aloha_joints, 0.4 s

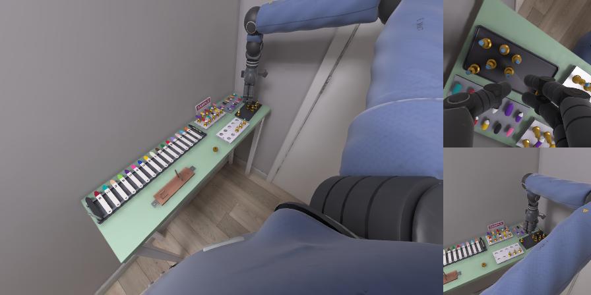R joints 122 53 -130 94 -77 20 -19, 768 -502 87, -4 1 -100, -82 58 4, 17, tips 0 -20 177, 15 20 179, -15 19 178. Torso joints 600. Base. Camera 126 -40 572, 58 -27 -77, -42 -91 0
[2.134, 0.923, -2.274, 1.640, -1.340, 0.342, -0.326, 0.11, 0.000, -0.020, 0.177, 0.015, 0.020, 0.179, -0.015, 0.019, 0.178, 0.600, 0.000, 0.000, 0.000]

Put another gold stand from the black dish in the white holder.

[2.114, 0.928, -2.269, 1.614, -1.326, 0.322, -0.267, 0.11, 0.000, -0.020, 0.177, 0.015, 0.020, 0.179, -0.015, 0.018, 0.178, 0.600, 0.000, 0.000, 0.000]
